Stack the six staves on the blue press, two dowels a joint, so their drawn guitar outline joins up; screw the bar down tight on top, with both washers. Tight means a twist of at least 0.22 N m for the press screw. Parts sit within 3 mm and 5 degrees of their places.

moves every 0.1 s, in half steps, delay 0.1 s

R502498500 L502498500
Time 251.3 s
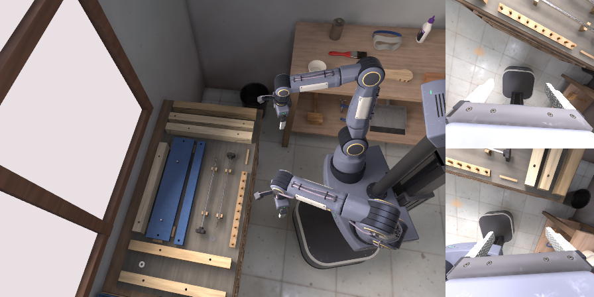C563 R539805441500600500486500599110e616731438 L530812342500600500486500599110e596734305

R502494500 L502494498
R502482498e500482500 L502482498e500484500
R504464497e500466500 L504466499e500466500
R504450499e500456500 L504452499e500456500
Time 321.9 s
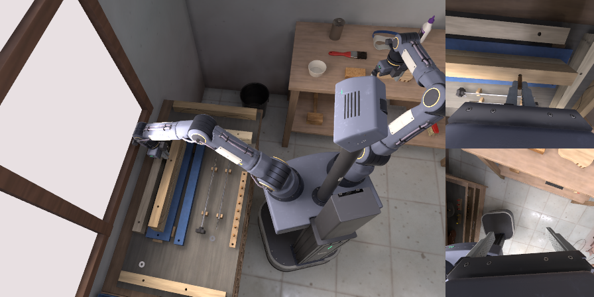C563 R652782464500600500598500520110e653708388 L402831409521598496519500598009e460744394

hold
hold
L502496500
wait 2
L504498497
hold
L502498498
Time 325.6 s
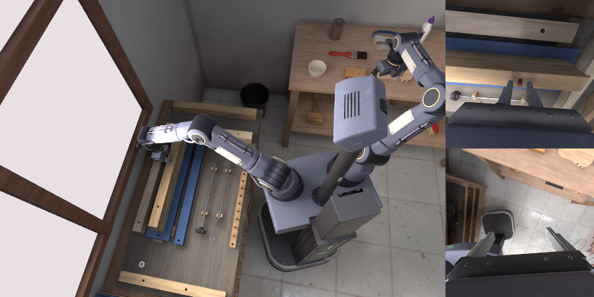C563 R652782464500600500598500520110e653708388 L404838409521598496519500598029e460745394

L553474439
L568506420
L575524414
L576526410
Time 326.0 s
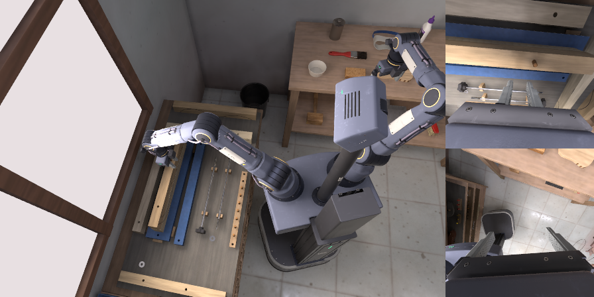C563 R652782464500600500598500520110e653708388 L414834398520598496519500598029e466733388

L575524412
L575526412
L575526414
L575526412
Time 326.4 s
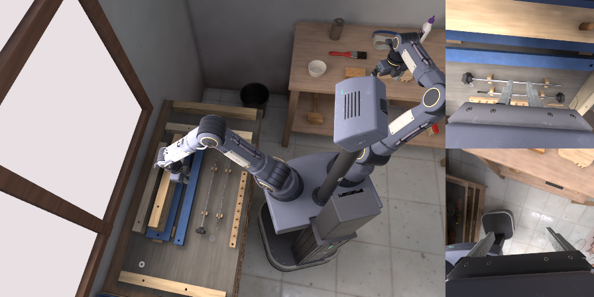C563 R652782464500600500598500520110e653708388 L430839380520598496519500598029e472725380

L575526412
L575526412
L573526415
L575526412
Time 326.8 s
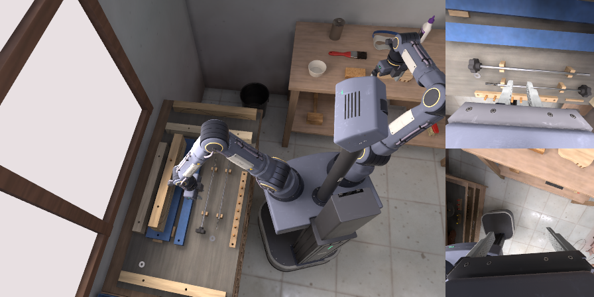C563 R652782464500600500598500520110e653708388 L445845361521598496519500598029e474722372

L575526412
L573526415
L573526415500500500500
L575526412
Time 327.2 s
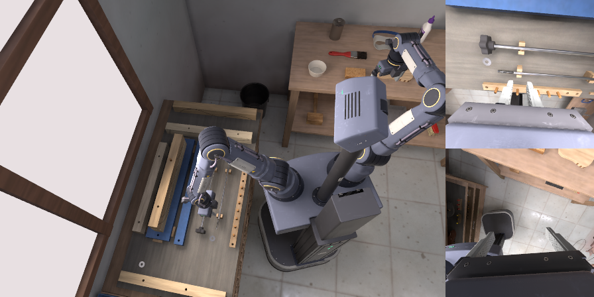C563 R652782464500600500598500520110e653708388 L461851343521598496519500598029e473722365

L573526415
L568524422
L551518439
L537512458
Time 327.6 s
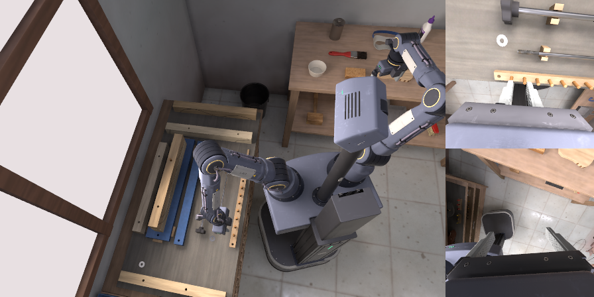C563 R652782464500600500598500520110e653708388 L475857326520598496519500598029e470726354

L518506478
hold
hold
hold
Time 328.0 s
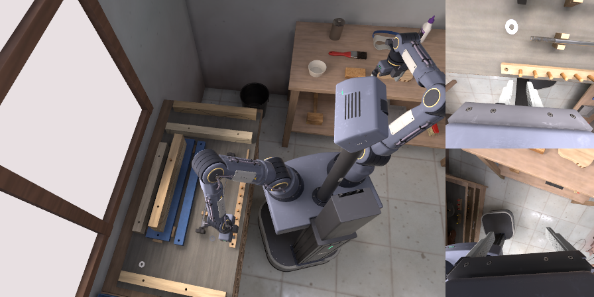C563 R652782464500600500598500520110e653708388 L480859320521598496519500598029e469728349

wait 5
L500500500
hold
L498500500
L500500500
hold
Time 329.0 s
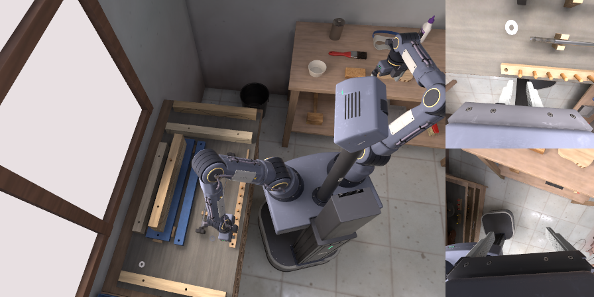C563 R652782464500600500598500520110e653708388 L480859320521598496519500598029e469728349

L502502500
L500510500
L500522500
L500536500
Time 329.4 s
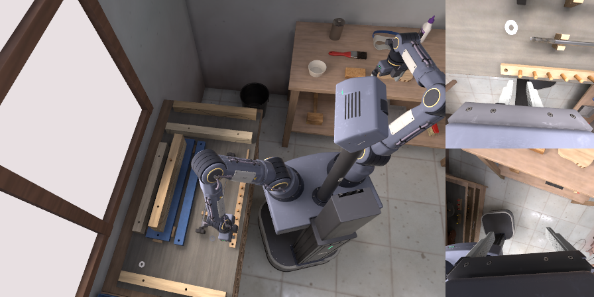C563 R652782464500600500598500520110e653708388 L480860320521598496519500598029e468728349

L502546500
L502542500
L500530500
L500516500
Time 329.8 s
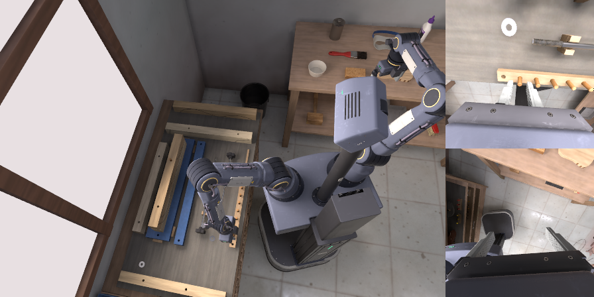C563 R652782464500600500598500520110e653708388 L480868320521598496519500598029e463735344

hold
hold
L500498502500500500472
hold
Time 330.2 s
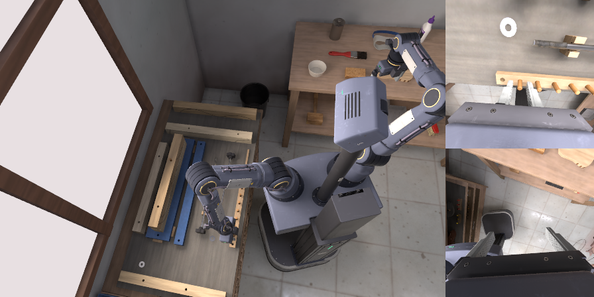C563 R652782464500600500598500520110e653708388 L480870320521598496519500598029e462737342

hold
hold
hold
hold
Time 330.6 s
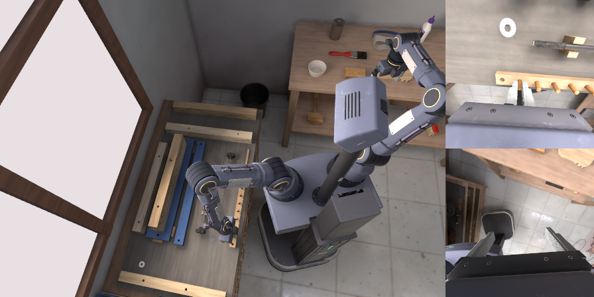C563 R652782464500600500598500520110e653708388 L480870321521598496519500598009e462737342

L502496500
L502482498
L502468498
L500458500
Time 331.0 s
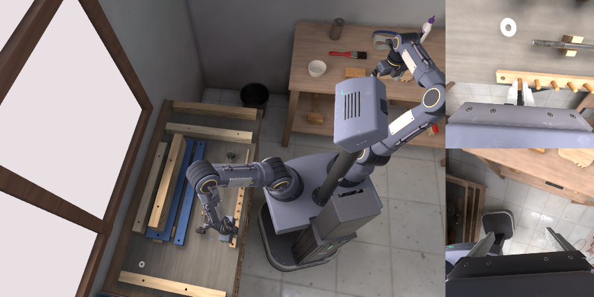C563 R652782464500600500598500520110e653708388 L480868320521598496519500598009e463736343

L500460500
L502476500
L502492500
hold
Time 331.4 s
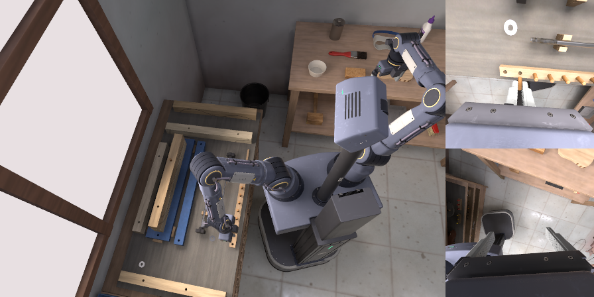C563 R652782464500600500598500520110e653708388 L480861320521598496519500598009e467730347

hold
L500482500
L496464501
L475448509
L448444516
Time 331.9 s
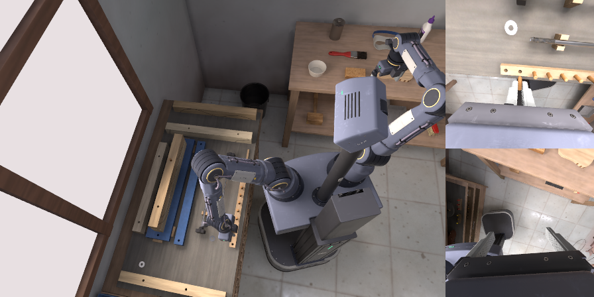C563 R652782464500600500598500520110e653708388 L480858321521598496519500598009e469727350

L419450526
L403462533
L393468535
L391468535
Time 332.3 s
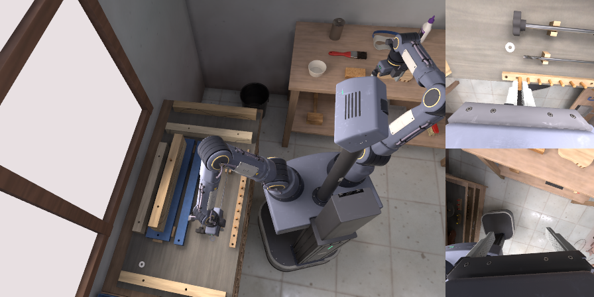C563 R652782464500600500598500520110e653708388 L465848326521598496519500598009e474722358

L393468535
L393468535
L397470534
L395470537
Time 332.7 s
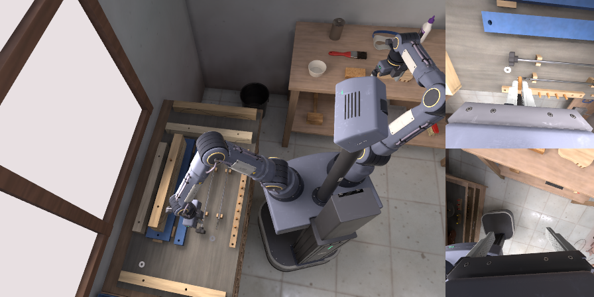C563 R652782464500600500598500520110e653708388 L442841333521598496519500598009e472723363

L395470537
L397470534
L393472535
L393476535
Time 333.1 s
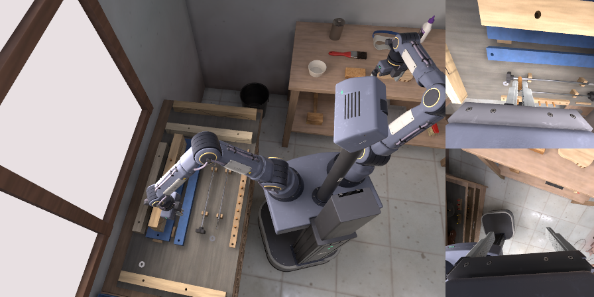C563 R652782464500600500598500520110e653708388 L420834341521598496519500598009e465730366

L396484532
L402490531
L425496525
L454500515
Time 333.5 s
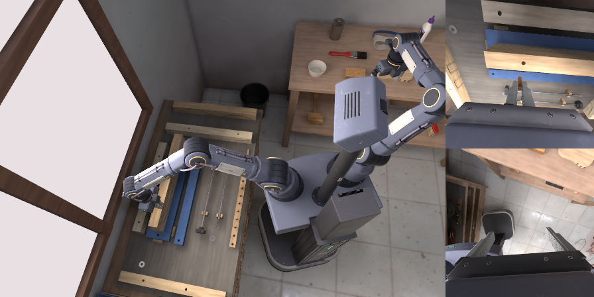C563 R652782464500600500598500520110e653708388 L397831348521598496519500598009e455743368

L479500506
hold
L502498498
hold
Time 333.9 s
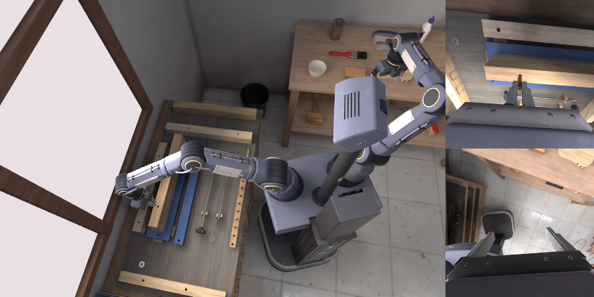C563 R652782464500600500598500520110e653708388 L391831351521598496519500598009e451749368

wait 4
L504496499
hold
hold
L502498498
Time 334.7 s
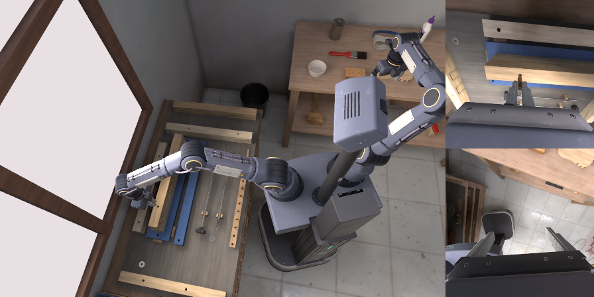C563 R652782464500600500598500520110e653708388 L391831350521598496519500598009e452748368

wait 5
L508508498
L514516499
L514522499
L508522500
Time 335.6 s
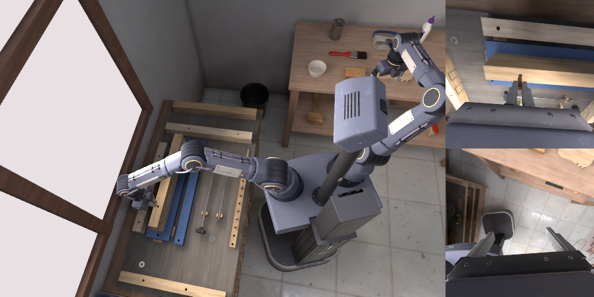C563 R652782464500600500598500520110e653708388 L392833350521598496519500598009e452748368

L504522499
L504518499
L504510497
hold
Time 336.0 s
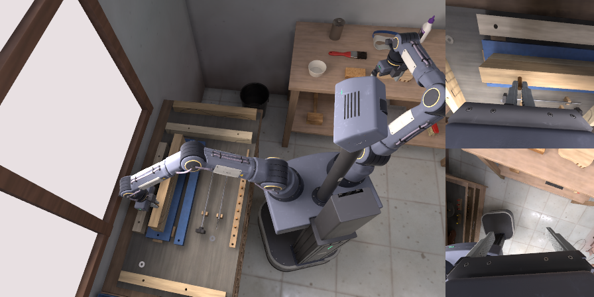C563 R652782464500600500598500520110e653708388 L393838350521598496519500598009e451749369

hold
hold
hold
L502504500
L502510500
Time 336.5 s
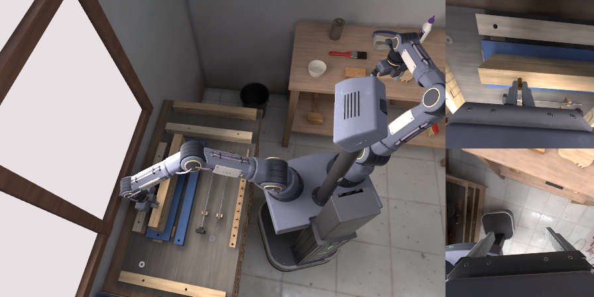C563 R652782464500600500598500520110e653708388 L393838350521598496519500598009e451749369

L502514500e495510507
L502514500500500500520e497510507
Le499506504
hold
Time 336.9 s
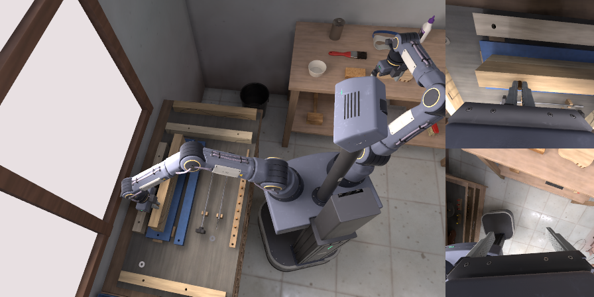C563 R652782464500600500598500520110e653709388 L393841350521598496519500598009e450751370

hold
hold
hold
L502496498
L502484498
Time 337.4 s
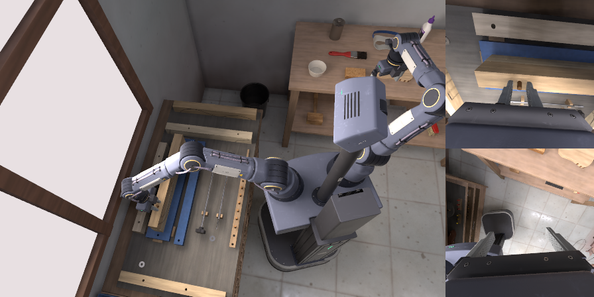C563 R652782464500600500598500520110e653709388 L393841350521598496519500598029e450752370

L502468500500498500532
L500454512500490502500
L496454523500480500500
L493466536500470500500
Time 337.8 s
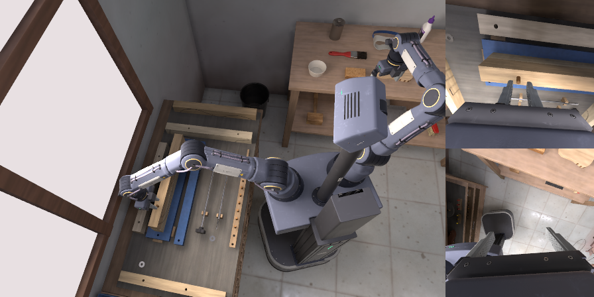C563 R652782464500600500598500520110e653709388 L393835352520598497515500599029e451749370

L490484543500464500500
L490496545500462500500
L490498543500462500500
L490500545502462500500
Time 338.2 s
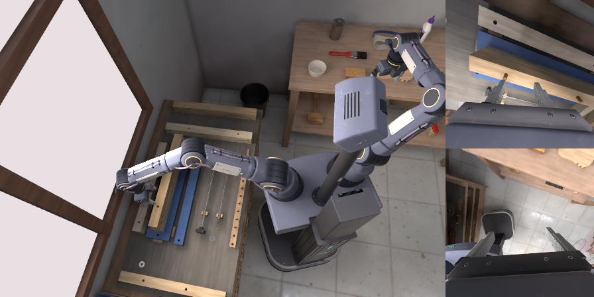C563 R652782464500600500598500520110e653709388 L390832361521598502489501599061e451749372

L488502545502462500500
L488504545500462500500
L490504543500462500500
L490506545500462502500
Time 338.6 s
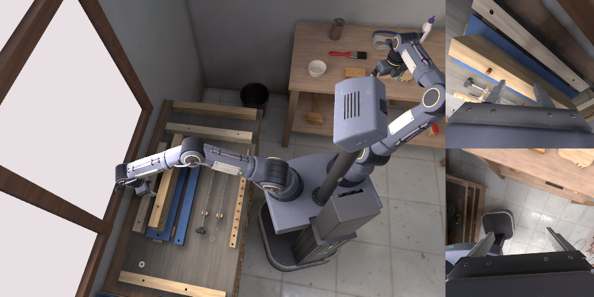C563 R652782464500600500598500520110e653709388 L388833371520598508462500592061e450752375

L488506543500462502500
L488506543500462500500
L488506545500462500500
L490506543500464500500
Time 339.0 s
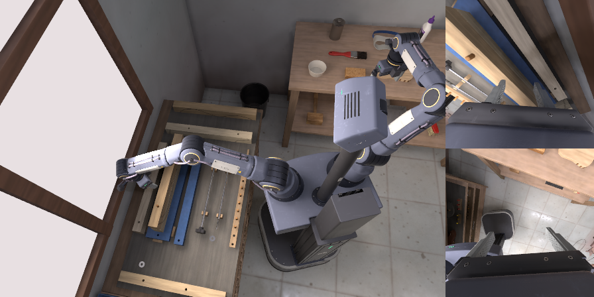C563 R652782464500600500598500520110e653709388 L385835380517598513437501578061e450754378

L488506543500464502500
L488506543500462502500
L488508545500462500500
L488510543500462500500
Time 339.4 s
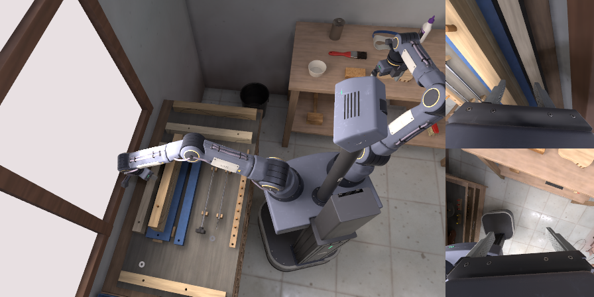C563 R652782464500600500598500520110e653709388 L382836390512598516419500558061e450756381

L488512543502462500500
L488514541500462502500
L490520541500462502500
L491518536500468502500
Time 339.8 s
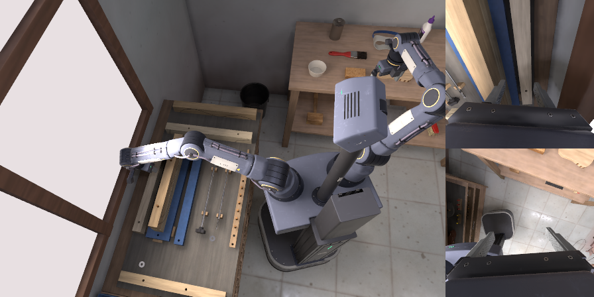C563 R652782464500600500598500520110e653709388 L379840399507598519406500533061e450759385

L493514526500476500500
L497506515500486500500
hold
hold
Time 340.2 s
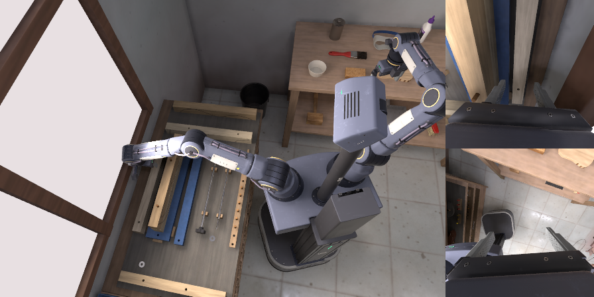C563 R652782464500600500598500520110e653709388 L377843404504598520402500519061e450761388

hold
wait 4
L499506484496500501500
L493516465488500502500
L488532437480500504500
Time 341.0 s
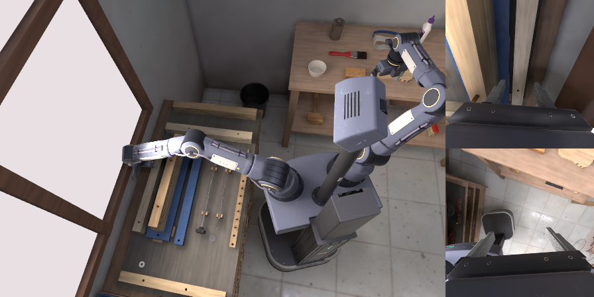C563 R652782464500600500598500520110e653709388 L377844402504598518402500519061e450762388

L485546421474500505500
L488562429476500505500
L493570454485502505500
L498570478
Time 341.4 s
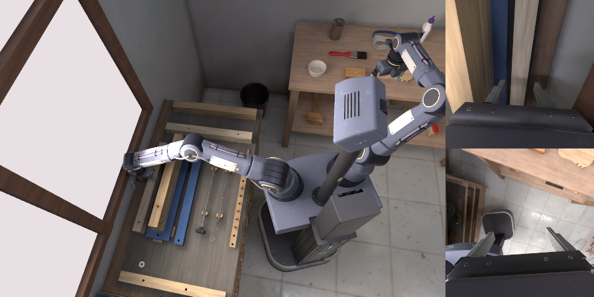C563 R652782464500600500598500520110e653709388 L374855388501600502402500519061e447768388

L500564492496500501500
L502554498
L502540498
L502520498
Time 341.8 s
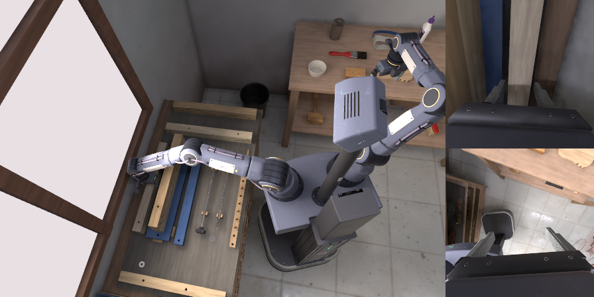C563 R652782464500600500598500520110e653709388 L374868387500600499402501519061e446778387

L502504500
hold
L502498500502500500460
L502498498502500500460
L502498498500500500460
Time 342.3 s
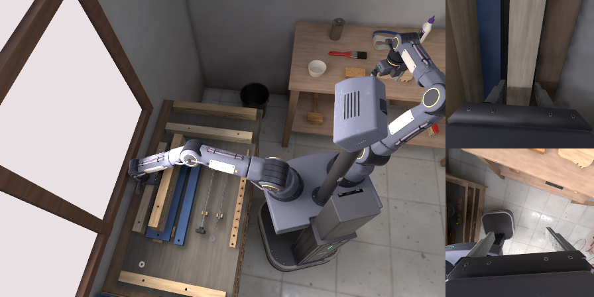C563 R652782464500600500598500520110e653709388 L373870387500600500402500519061e445780387

hold
L504496499500500502460
L502496498500500502460
L502496498500500500490
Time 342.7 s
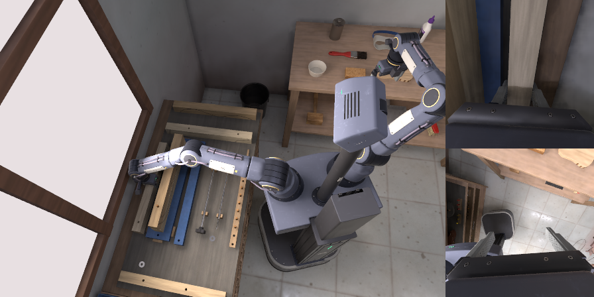C563 R652782464500600500598500520110e653709388 L374870387500600500402500519044e445779387

L502496498500500500490
L502496500500500500490
hold
hold
hold
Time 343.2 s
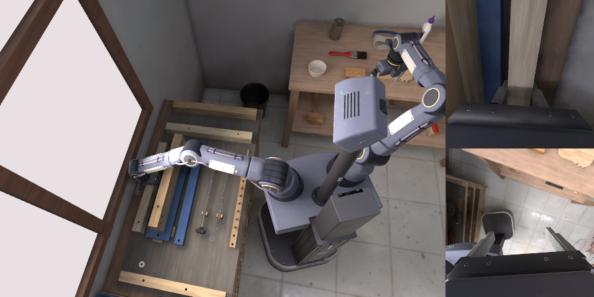C563 R652782464500600500598500520110e653709388 L374870387500600500402500519044e445780387

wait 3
L502494500
hold
hold
L502480500
L502462500
L502436498
L504420497
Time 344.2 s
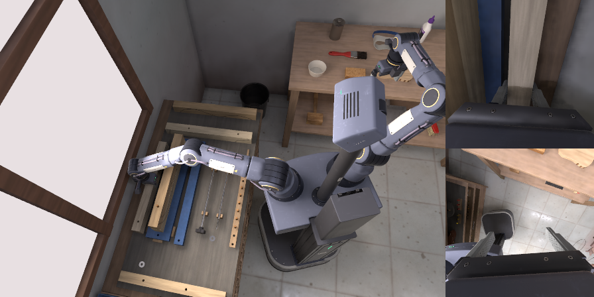C563 R652782464500600500598500520110e653709388 L373867387500600500402500519044e446777387

L502426498
L502448498
L502474500
L502486500
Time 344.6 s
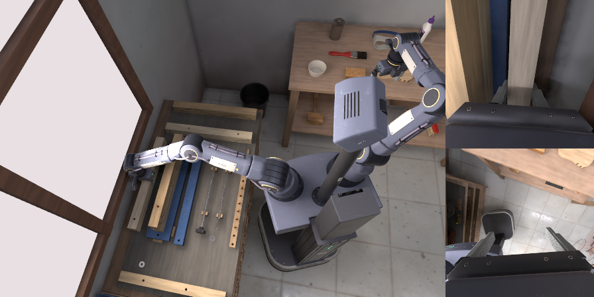C563 R652782464500600500598500520110e653709388 L374854387500600500402500519044e447769387

hold
hold
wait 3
L502496498
hold
